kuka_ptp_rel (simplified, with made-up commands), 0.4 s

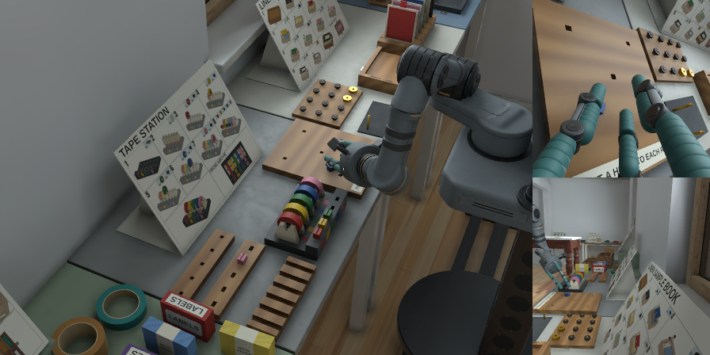R joints 22 -105 50 110 -72 89 -130, 434 111 82, 63 -62 -48, 31 -36 88, 36. Torso joints 676. Base. Camera -15 1418 1232, 33 -67 -67, -90 -44 -1

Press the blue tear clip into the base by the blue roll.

PTP_REL {A1 2.78, A2 -7.16, A3 1.58, A4 8.11, A5 -7.14, A6 -5.51, A7 6.62}
